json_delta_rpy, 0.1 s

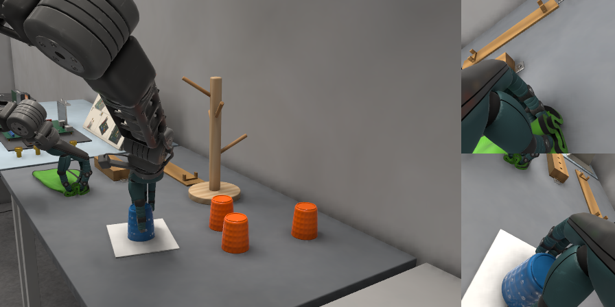R 394 -203 849, 1 1 -100, 35 94 1, 75, tips 15 2 124, 21 92 125, 4 92 125, -13 93 122. L 362 141 819, 1 0 -100, -99 -11 0, 16, tips 15 -27 124, 21 -56 126, 4 -60 125, -12 -61 122. Base. Camera 7 -1094 1262, 55 79 -27, 82 -56 2

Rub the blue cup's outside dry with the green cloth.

{"left": {"grip": 0.00, "thumb": {"thumb_x": -0.6, "thumb_y": -1.0, "thumb_z": 0.4}, "index": {"index_x": 0.1, "index_y": 2.1, "index_z": 0.6}, "middle": {"middle_x": 0.0, "middle_y": 1.5, "middle_z": -0.1}, "ring": {"ring_x": 0.0, "ring_y": 1.6, "ring_z": 0.0}}}
